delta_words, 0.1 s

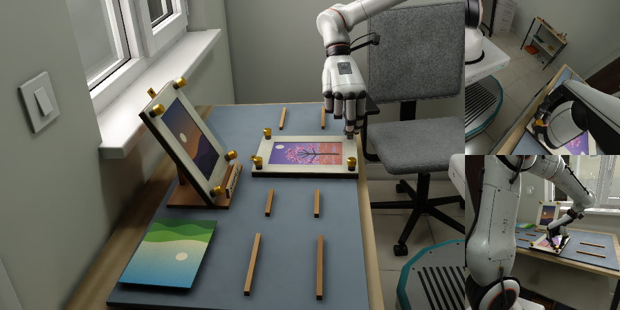R 274 560 1173, -1 100 2, -1 2 -100, 12, tips 21 44 177, 34 78 179, 8 78 178, -15 61 79, -31 59 72. Base. Camera 632, -5 47 88, 99 10 0

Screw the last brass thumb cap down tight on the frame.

R right 1 tipaway 0 close 12t501516496i498491497m500494498r500500500l501500500 B500500500
